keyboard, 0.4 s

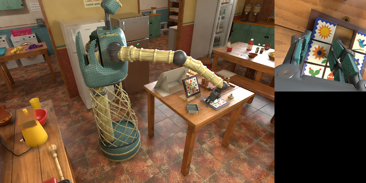R 660 956 1308, -14 92 37, 86 -7 51, 51. Base. Camera 1001, -2 53 85, 100 5 0

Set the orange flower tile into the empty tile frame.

> z15
